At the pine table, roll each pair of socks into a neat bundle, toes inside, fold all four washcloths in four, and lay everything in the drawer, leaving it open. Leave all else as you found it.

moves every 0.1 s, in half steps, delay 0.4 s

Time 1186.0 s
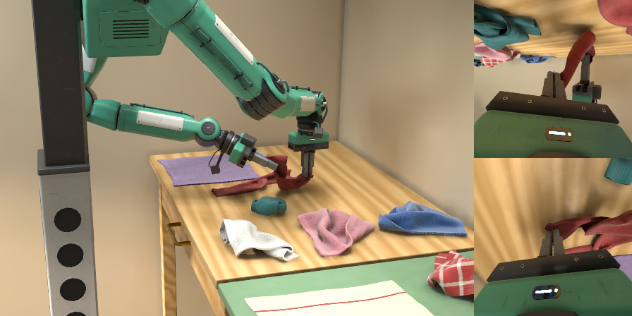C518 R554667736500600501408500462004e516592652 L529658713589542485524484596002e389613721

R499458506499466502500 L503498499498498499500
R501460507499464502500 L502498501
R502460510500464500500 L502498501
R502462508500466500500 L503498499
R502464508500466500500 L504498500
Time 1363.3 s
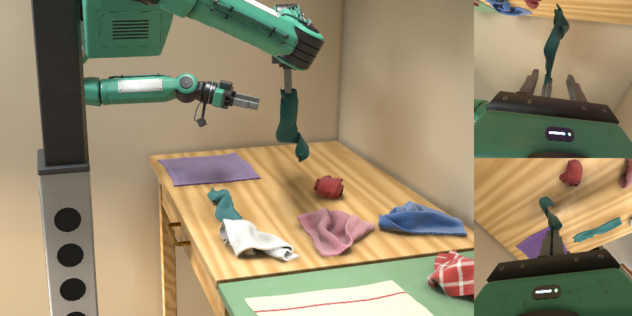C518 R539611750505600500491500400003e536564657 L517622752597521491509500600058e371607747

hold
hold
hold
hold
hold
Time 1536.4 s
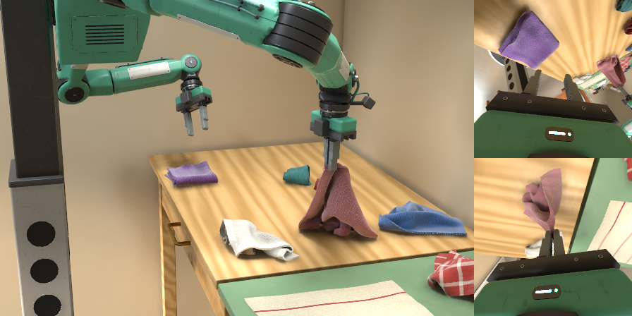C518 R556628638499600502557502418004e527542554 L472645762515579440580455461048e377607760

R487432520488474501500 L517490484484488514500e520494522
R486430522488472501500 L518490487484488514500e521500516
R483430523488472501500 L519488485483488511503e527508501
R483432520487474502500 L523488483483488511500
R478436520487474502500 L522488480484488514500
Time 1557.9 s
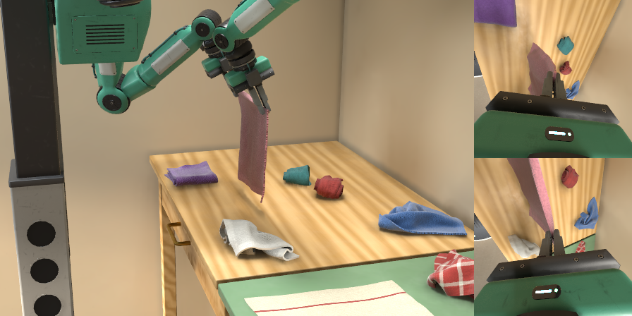C518 R518609680539591512588459525005e541510609 L503611735540591510588459524003e410614758

B448500499
B441500499
B438500499
B438500499
B441500500
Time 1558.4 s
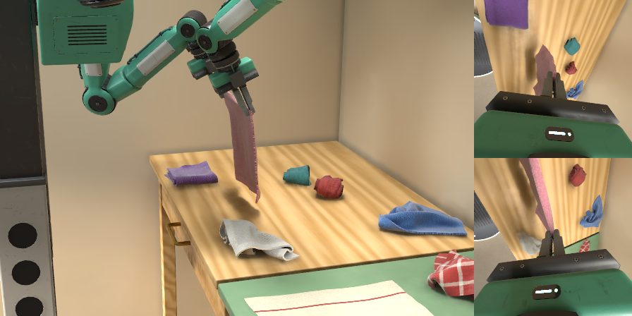C518 R502609676539591512588459525005e524510604 L486611730540591510588459524003e393614753

B448501500
B456501499
B467500499
B480500500
hold
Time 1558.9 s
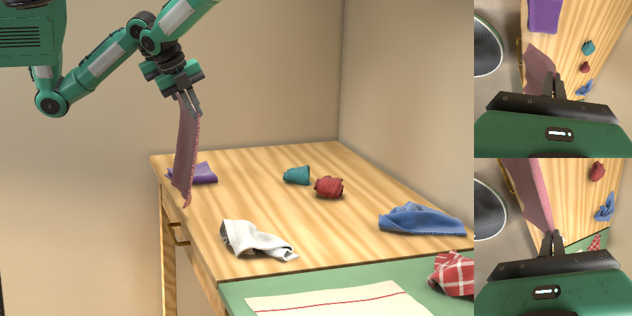C518 R470609667539591512588459524005e493510596 L455610722540591510588459524003e363614745

hold
hold
hold
hold
hold
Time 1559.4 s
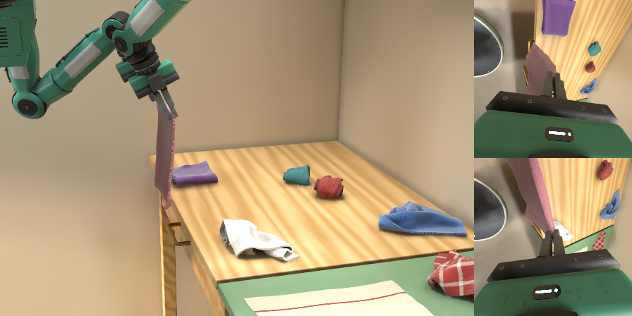C518 R462609665539591511588459524005e484510593 L446611719540591510588459524003e354614743

hold
hold
hold
hold
R496498498500500500500
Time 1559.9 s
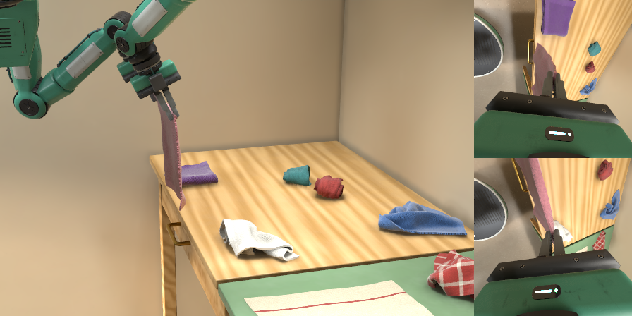C518 R461609665539591512588459524005e484510593 L446610719540591510588459524003e354614743

hold
L496498498
hold
hold
hold
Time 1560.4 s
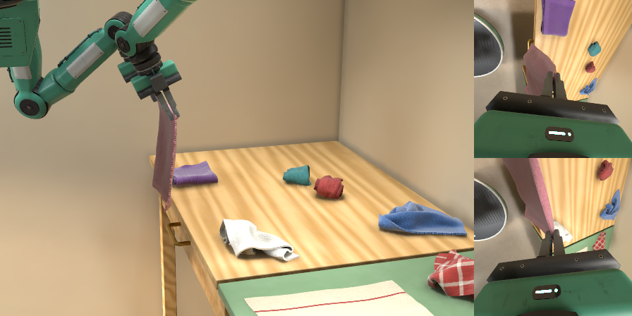C518 R462609665539591512588459524005e484510593 L446611719540591510588459524003e354614743

hold
hold
hold
hold
hold
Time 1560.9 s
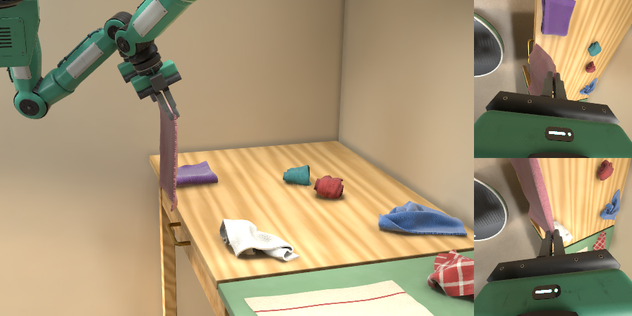C518 R462609665539591512588460524005e484510593 L446611719540591510588459524003e354614743

hold
hold
hold
hold
hold
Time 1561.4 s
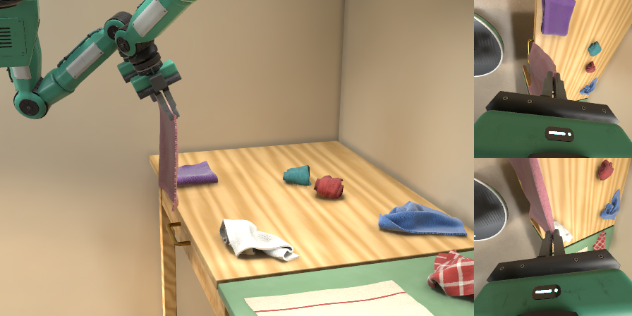C518 R462609665539591511588460524005e484510593 L446611719540591510588459524003e354614743

hold
hold
hold
hold
hold
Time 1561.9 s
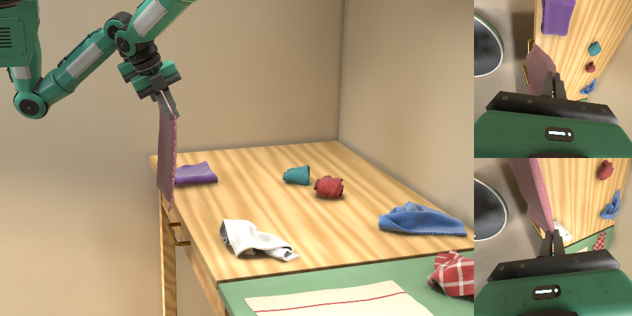C518 R462609665539591511588460524005e484510593 L446611719540591510588459524003e354614743

hold
hold
hold
hold
hold
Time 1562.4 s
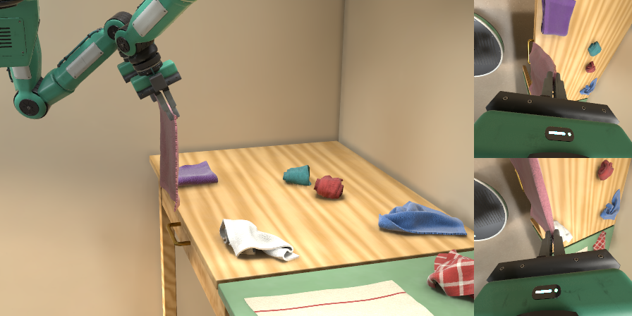C518 R462609665539591511588460524005e484510593 L446611719540591510588459524003e354614743

hold
hold
hold
hold
hold
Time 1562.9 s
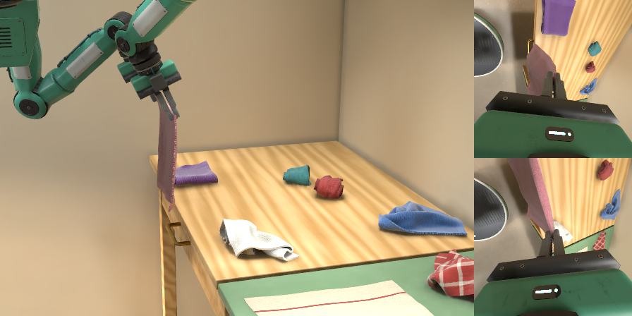C518 R462609665539591511588460524005e484510593 L446611719540591510588459524003e354614743

hold
hold
hold
hold
hold
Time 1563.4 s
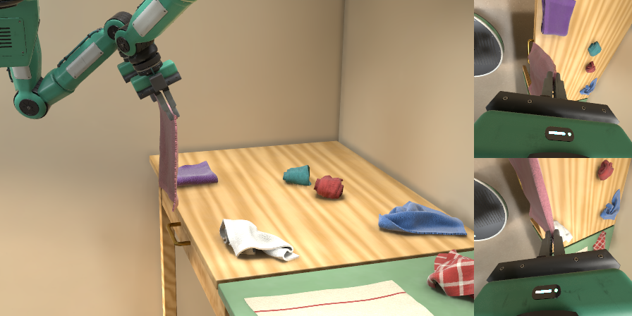C518 R462609665539591511588460524005e484510593 L446611719540591510588459524003e354614743

R497502496 L496500498
R493516496 L491516495
R488532493 L486532492
R488538493 L486538492
R491536495 L491534495
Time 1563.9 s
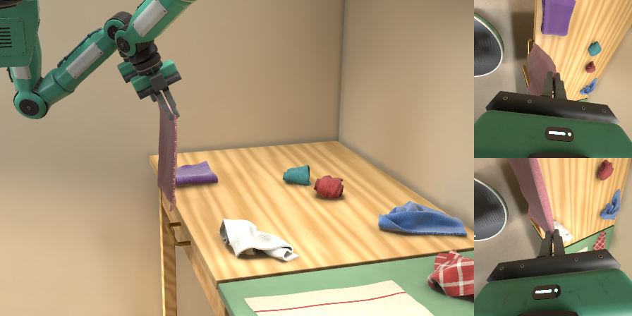C518 R462609665539591511588460524005e484511593 L446611719540591510588459524003e354614743

R496534495 L495532497
R497532496 L499530497502498501500
R504528500 L504528500e499500502
R512524502 L513524500499500502500e509498505
R528522506499500502500 L527522505
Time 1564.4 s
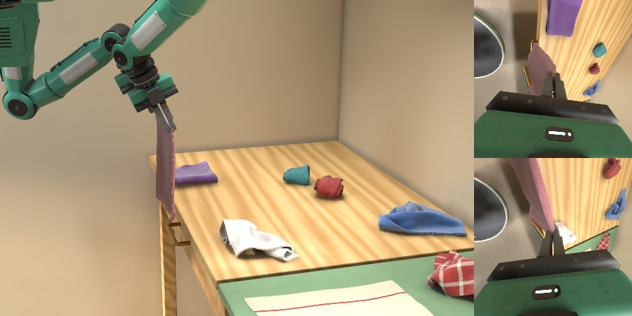C518 R460619664539591511588460524005e484519595 L444620718540591510588459524003e345614741

R541520508e499498502 L540520510499502502500
R549520510498500504500 L548520512
R552518512 L552518512499500502500
R551520511501500503500e500524482 L550518513
R549520510501500503500e501536473 L550518513501500503500
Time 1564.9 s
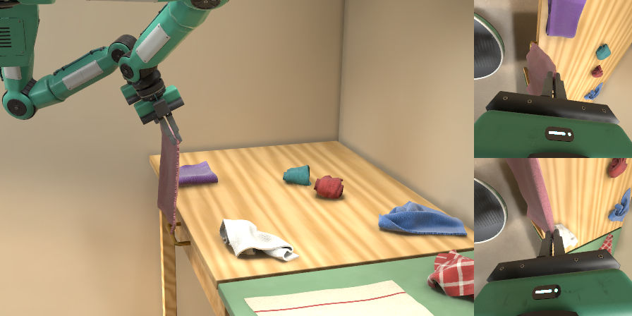C518 R465626666538592511589461524005e484522595 L450627720538592510589461524003e348614741

R547520509498500504500e499532484 L549518510500500504500
R549518510497500505500e499516497 L549518510499500506500
R548520512499500506500e499508506 L547520514499500506500
R548520512500500504500e499508511 L547522514498500504500
R548520512500500504500 L548520512498500504500
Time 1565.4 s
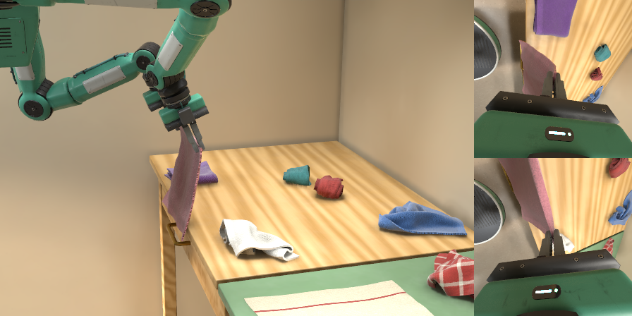C518 R478631669535593510590463524005e484526592 L463633723535593510590463525003e357615741

R548520512499500506500 L550520513499500506500
R549522510499500506500 L550520513499502506500
R549522510497500505500 L551520511499502506500e553484499
R548520512497500505500 L550520513500500504500e553482499
R548520512499500506500 L547522514498500504500e552482496
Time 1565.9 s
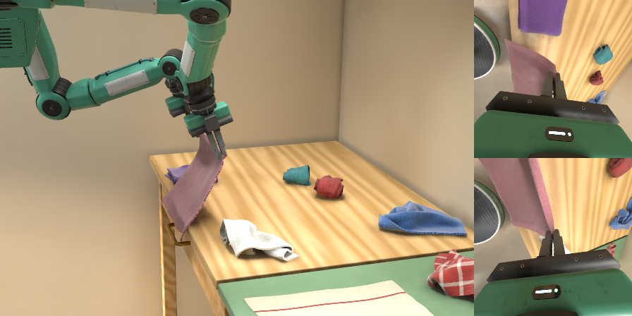C518 R493638674530595509592469525005e484530594 L478639727529595508592469526003e373613739

R546522511500500504500 L546522511497500505500e551484493
R544522510500500504500 L544520510499500506500
R541522508499500506500 L543520509500500504500
R540520510499500506500 L542522511500500504500
R538522509499500506500 L540522510499500506500
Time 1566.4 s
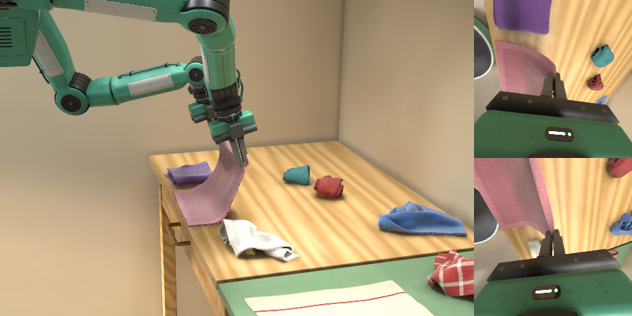C518 R507644677525597507593474525005e483536599 L491646731524597506593475526003e386609738

R536522508499500506500 L536522510499500506500
R534522509497500505500e482534538 L536522508497500505500
R530520507498500504500e482534538 L532518508498500504500
R518510505e488524523 L518510505
Re494514511
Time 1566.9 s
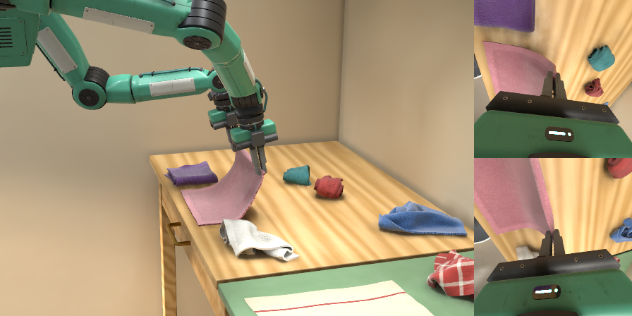C518 R519651680519598506595480526005e480545605 L503653734519598505595480526003e399604736

R497496496
hold
R496498498499500502500 L498498499
hold
L500498500
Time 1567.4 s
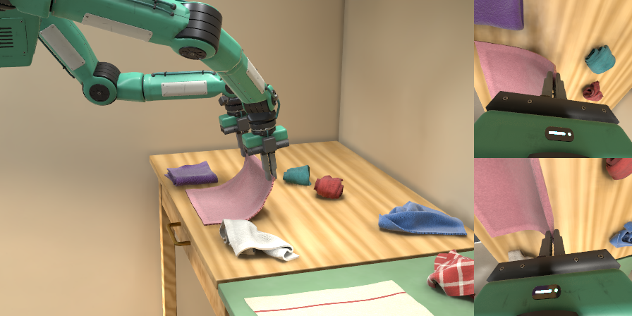C518 R524654682517598505595482526005e478549609 L508656735517598505595482526003e404602735

L501496498
hold
hold
hold
hold
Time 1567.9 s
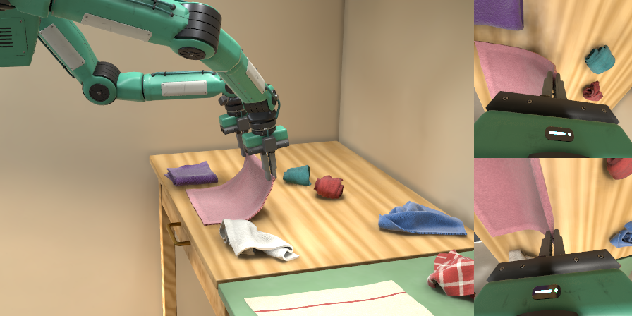C518 R523654682517599504595483526005e478549609 L508656735517598505595482526003e404601735

hold
R477498492504500488500 L475498496503500490500
R453500486505500478500e513480464 L453498491506500480500
R441496482507498474500e513488459 L440498486507500474500
R442496485507500474500e506498467 L443496488507500474500
R448502486506500476500e500514470 L448500488506500476500
R453508486505500478500e495530470 L452504488507500479500
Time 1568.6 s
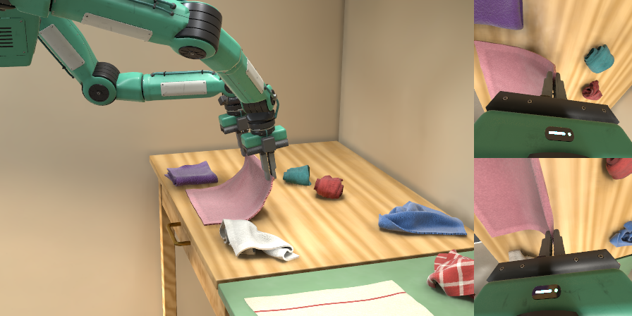C518 R522654681520598505595480525005e478548607 L507655735520598505594480526003e401603735

R455514487505500478500e493536476 L454512489506500480500
R455518487504500480500 L454518489505500482500e432514505
R455522487505500482500 L453524491505500482500e433510503
R456526488505500482500 L455526492505500482500
R456530488504500484500 L456530490504500484500
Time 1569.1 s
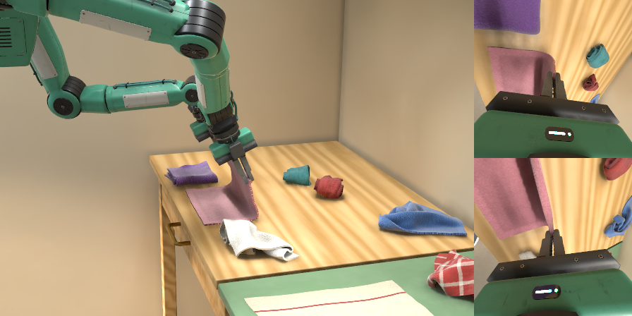C518 R506655677542590512587456524004e480550596 L491656731542590512587456523003e373614737

R458532489503500486500 L456530488503500486500
R461536488502500488500 L458534489504500488500
R463536489502500488500e476552494 L464534492504500488500
R469532490503500490500e472556485 L470532493503500490500
R475530491502500492500e474546489 L474528493502500492500
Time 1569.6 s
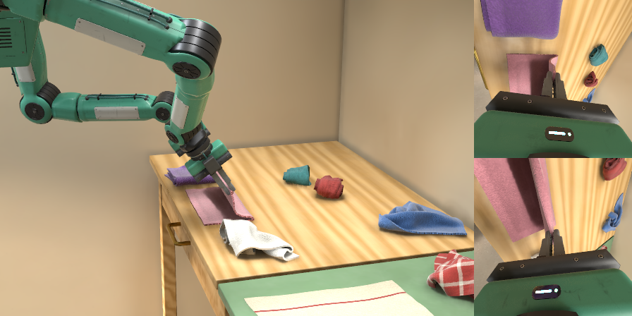C518 R495661675555582515579443522004e477558595 L480663729555582515580443521003e358616736

R480526491501500494500 L479526493
R481524492500500496500 L481524497502498496500e487502495
R487520495502500496500 L486520497502498496500e489502494
R490518497502500496500 L489518499500500496500
R495510497 L494510499
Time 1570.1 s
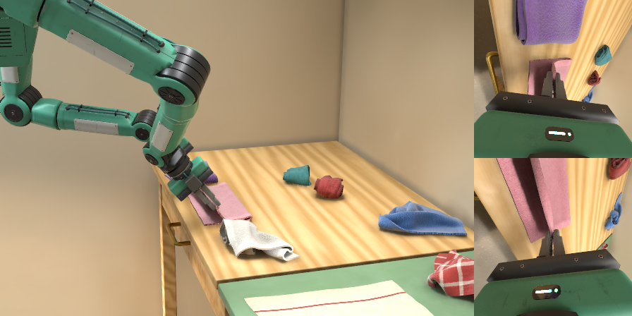C518 R486672672562576517573435520004e470572593 L471673726562576517574435520003e345617731

hold
hold
hold
L503498499
R501498498 L505498498
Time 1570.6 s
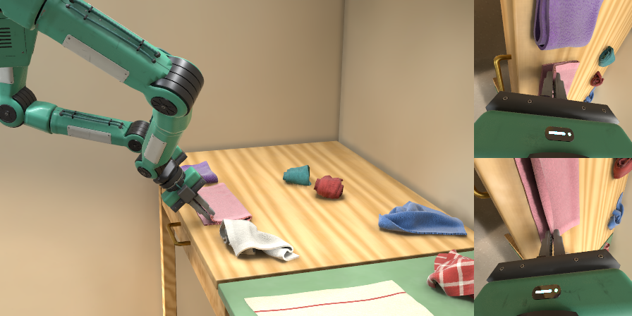C518 R484676672564574518572433519004e468576593 L468677726564575517572433520003e343617731

R503498499498500499500 L505498498
L505498498
hold
hold
R498498499501502498500
hold
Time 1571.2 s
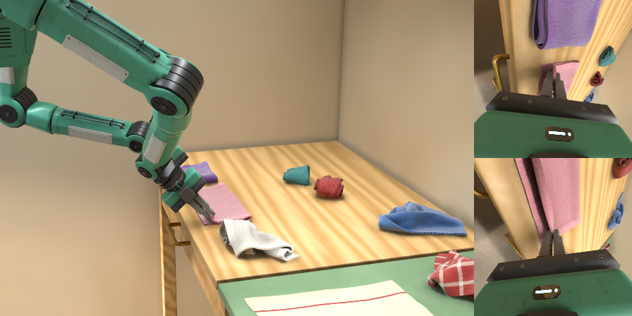C518 R484676672564575518572433520004e468575594 L470678726564575517572434520003e344617730

hold
hold
hold
hold
hold
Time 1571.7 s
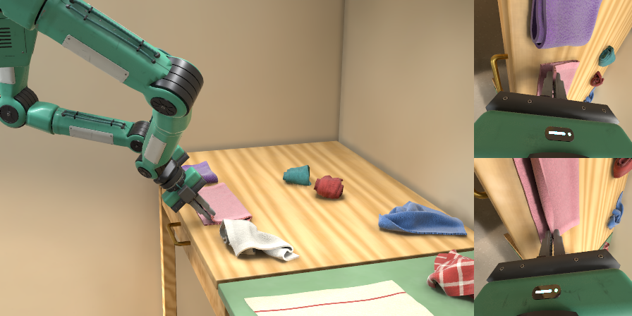C518 R484676672565574517572433519004e468576594 L470678726564575517572434520003e344617730

L496498498
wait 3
R498498499500500500510 L500496500501500498510
R498498499500500500506 L500496500501500498507
hold
R498496499500498500504 L500496500501498498506
hold
R499496497 L498494499
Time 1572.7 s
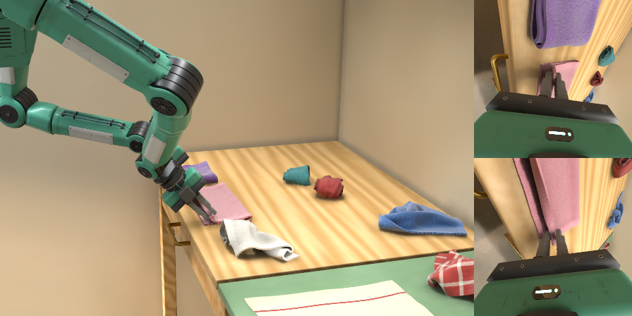C518 R484676672565574517572433519012e468576594 L470677726565574517572433519010e344617730

R495494497 L493492496
R490490497 L488490496
R484486496 L482488495
R478482495 L478484495
R476474494 L479474493
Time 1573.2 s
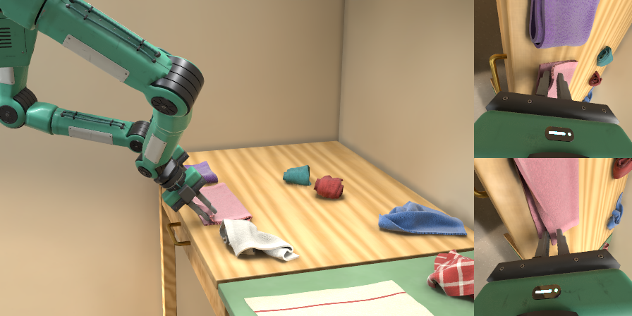C518 R484676672564574518572433520016e468575593 L470677726565574518571432520016e344618729

R479466493e510484494 L479464493
R477452492e514476494 L474454493e479494514
R476446494e516476491 L474448493e480492517
R484464496 L483464493e489496508
Le499500502
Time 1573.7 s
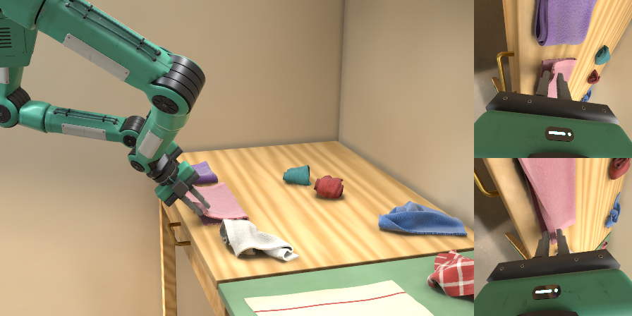C518 R479670670564574518572433520016e469573591 L465671724565574518571432520016e338617729

hold
hold
R498498499
hold
R496498498
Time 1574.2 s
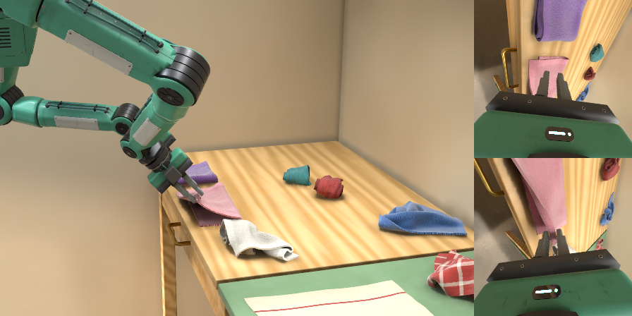C518 R476663670564574518572433520016e472570590 L461664723565574518571433520016e334616732

R496498498
hold
hold
hold
hold
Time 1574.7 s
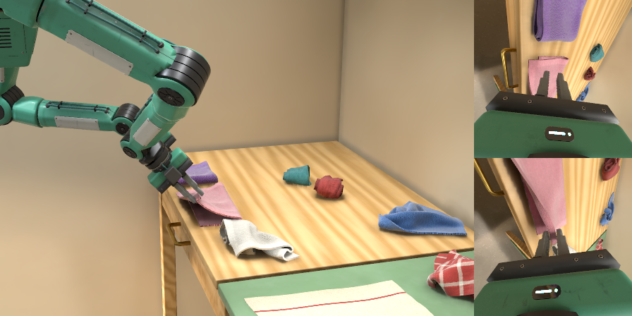C518 R476663670564574518572433520016e472570590 L461664723565574518571432520016e334616731

R496498498500500500495 L497500496500500509503
L497502494497502519505
R499500497500500500496 L497504494493502521500
L497506494493500521500
R498498499500500500497 L497506494495500522500
L495506493495500522505
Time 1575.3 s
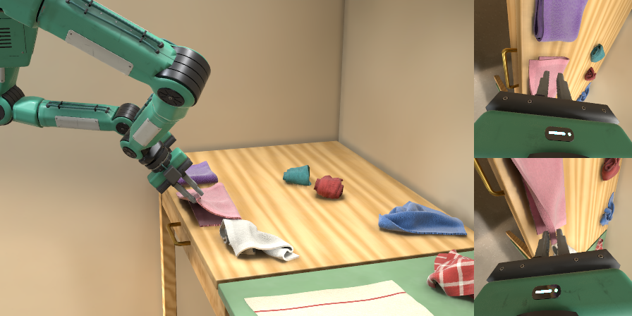C518 R475663669564574518572433520012e472570590 L461664723562577518574436520021e337616732

L495508493495500522500
L497508494493500521500
L496510495493500521500
L496510495495500522505e540498505
L495510497495500522500
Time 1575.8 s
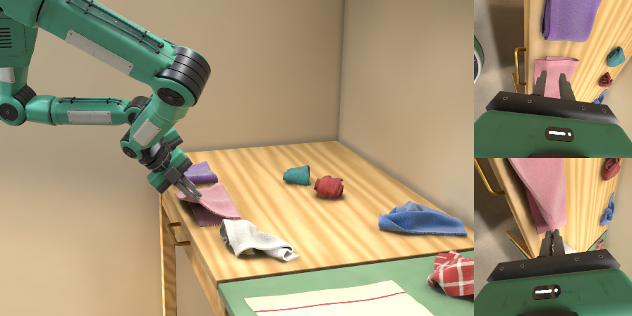C518 R475663669564575518572433520005e472570590 L461666721545588513585453523026e345617733

L496510498493500521500
L495512497494500520500
L495512497496500516500
L495512497497500514500
L495514497498500512500
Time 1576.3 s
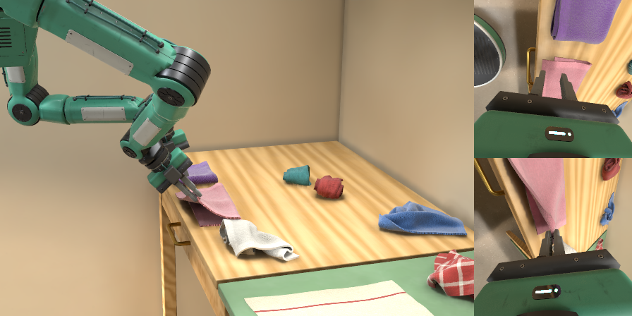C518 R475663669564575518572433520005e472570590 L460669721526596508593473525031e355617734

L496516498496500512500
L496516498497500510500
L496510500499500506500
hold
hold
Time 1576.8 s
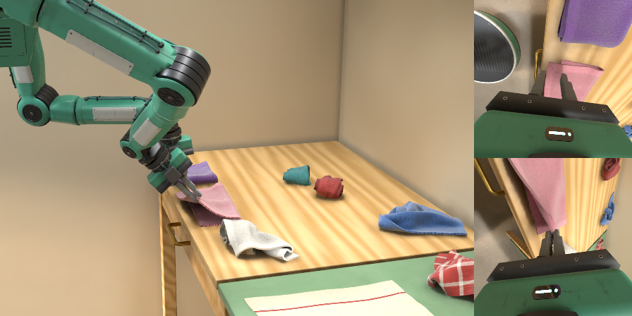C518 R475663669564575518572433520005e472570590 L459673720513599504596486526031e360617733

hold
L500502500
L500508500499500497500
L500510500500500496500
L500510500
L500508500502500496500
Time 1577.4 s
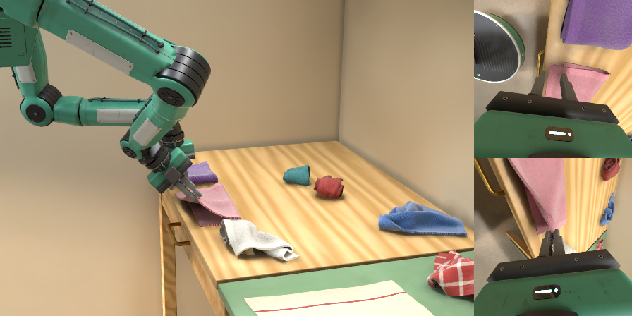C518 R475663669564575518572433520005e472570590 L459675720508600503596491526031e362617732

L500508500
L500504500499500497500
L500500500
hold
hold
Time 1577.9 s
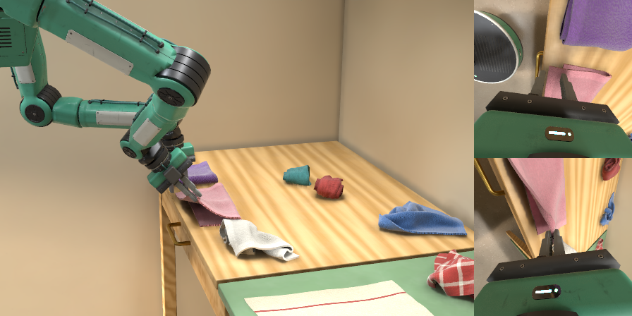C518 R475663669564575518572433520005e472570590 L459678721511599503596489526031e361617732

hold
L498500499
L498502499
L499504497
hold
L500502500
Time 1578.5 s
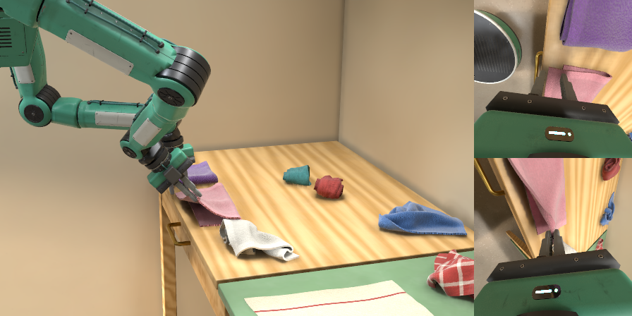C518 R475663669564575518572433520005e472570590 L459679721512599503596488526031e360617732

L500502500
L500502500
L500502500500500500495
L500504500
L503504499500500500495
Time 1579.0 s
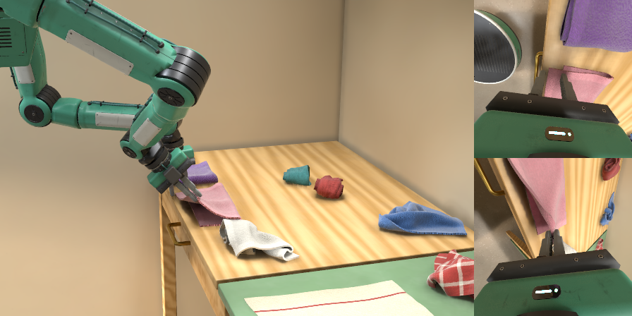C518 R475663669564575518572433520005e472570590 L460680721512599503596488526031e361617731

L504504500
L503502499502500501495
L502502501
L502502501500502500495
L504502502
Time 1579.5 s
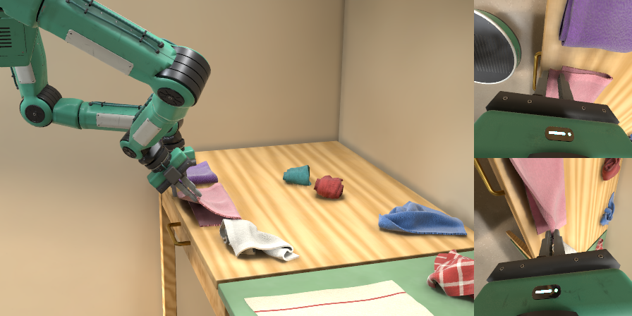C518 R475663669564575518572433520005e472570590 L460681721512599503596488526021e361617731

L502504501500500500497
L504502500
L503502499500500500497
L504502500
hold
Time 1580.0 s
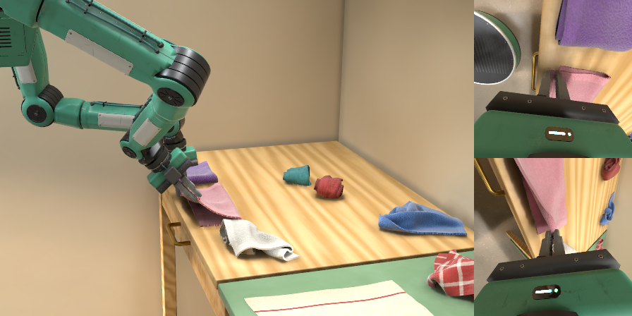C518 R475663669564575518572433520005e472570590 L462681721512599503596487526008e363617731

hold
L500502500
hold
hold
hold
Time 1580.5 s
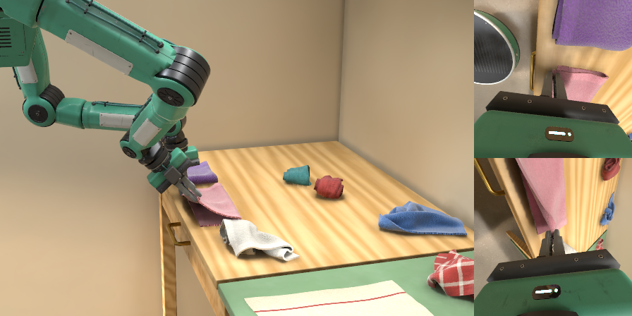C518 R475663669564575518572433520005e472570590 L463681722512599503596487526004e364617731

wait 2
R500498500498500504500 L500490500502500496500
R504498500498500508500 L502474501502500492500
R509498500499502511500 L504466502503500490500
R512498502498502512500 L505462503503498490500
R514496503496500512500 L507462504503498490500
R519494503496500512500 L512462504503500490500
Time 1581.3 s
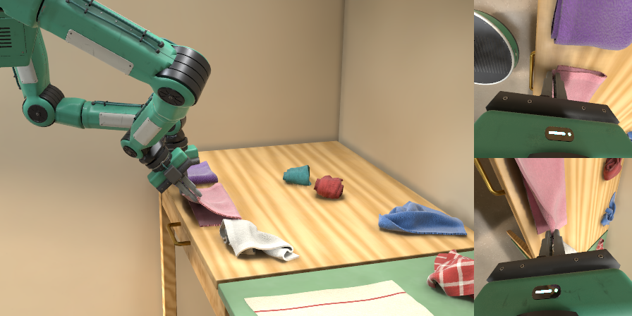C518 R476663670562576517574436521005e472569589 L463678722515599504595485526004e362617731

R522492505497500514500 L518460505502500492500
R530488507496500516500e514470503 L525456509502500492500
R538482509496500516500e517464507 L536456510502500492500
R544478512497500519500e517462507 L543456514504500493500
R548476512497502519500 L547460514503500495500
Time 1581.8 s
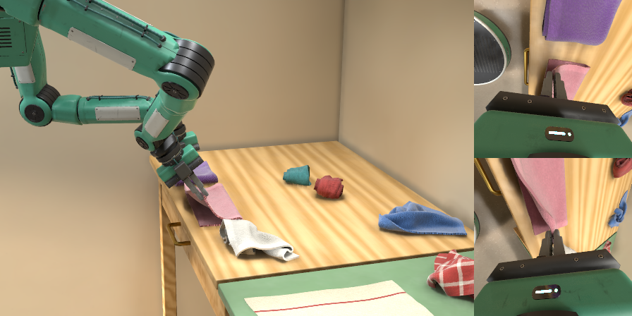C518 R480662670554583514580444522005e474566589 L466670723523597506594477526004e361617732

R552476512495502518500 L550468513e552488509
R554478513495500518500 L554476513500500500500
R558480515495500518500 L557480517498500504500
R558482515495500518500 L560484516497500505500
R558486515498500517500 L560486516499500506500
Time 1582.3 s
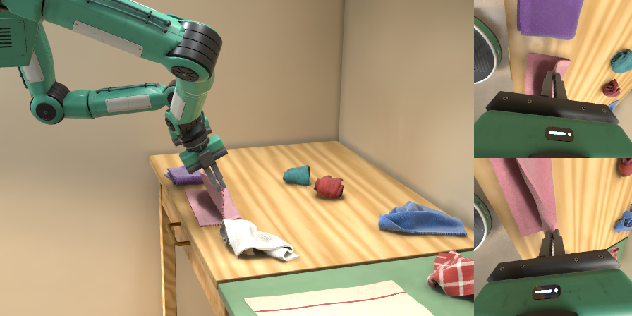C518 R493657674539591510588459524004e478556591 L478658727528596508592471525004e371615734

R553490515497500514500e498496533 L556490514499500506500
R549496510497500510500e496500534 L552494514500500504500
R545496513499500506500 L548498512498500504500
R544500510499500506500 L544500510498500504500
R543502509499500506500 L544502510500500504500
